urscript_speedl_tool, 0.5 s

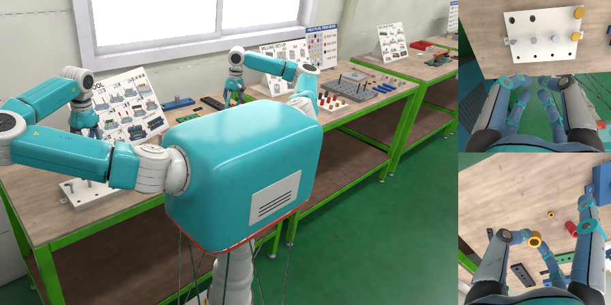R 61 630 1413, 0 100 0, -92 0 40, 15, tips 0 -15 123, 79 0 121, 0 14 123, -82 0 119. L -398 587 937, -1 100 0, 15 0 99, 19, tips 0 16 123, 16 0 123, 0 -16 123, -16 0 123. Base. Camera 801, 4 53 85, 100 -7 0

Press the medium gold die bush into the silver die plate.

speedl(in_tool([0.204, 0.096, -0.006, 0.00, 0.00, -0.04]), a=5) # right
rq_move(254) # right
set_thumb([0.000, 0.000, 0.000]) # right
set_index([0.000, 0.000, 0.000]) # right
set_middle([0.000, 0.000, 0.000]) # right
set_ring([0.007, 0.000, 0.003]) # right
speedl(in_tool([0.000, 0.000, 0.000, 0.00, 0.00, 0.00]), a=5) # left
rq_move(218) # left
set_thumb([0.000, 0.000, 0.000]) # left
set_index([0.000, 0.000, 0.000]) # left
set_middle([0.000, 0.000, 0.000]) # left
set_ring([0.000, 0.000, 0.000]) # left
set_base([0.000, 0.000, 0.000])
